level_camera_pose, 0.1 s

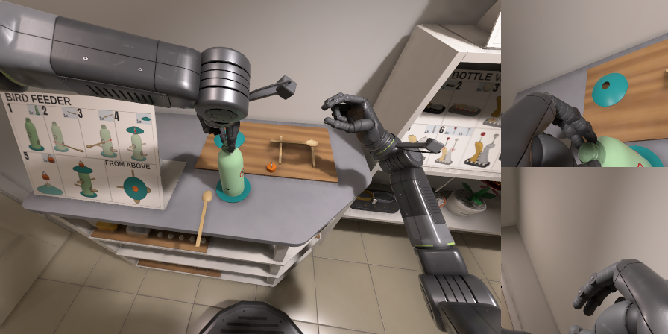R 183 256 388, -99 -11 -9, 0 -63 78, 17, tips 14 31 124, 23 63 125, 6 64 125, -10 40 66, -22 39 60. L -53 311 350, 0 100 4, 31 3 -95, 17, tips 15 -29 124, 24 -60 125, 6 -62 124, -10 -43 56, -22 -42 51. Base. Camera 506, 0 75 66, 100 0 0
R546564347401489491500437578017t500500500i500500500m500500500r500500500l500500500 L487578337500600504531503405017t500500500i500500500m500500500r500500500l500500500 B500500500

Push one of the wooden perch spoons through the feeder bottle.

R546564347401489491500437578018r500501499 L487578337500600504531503405016t500501500
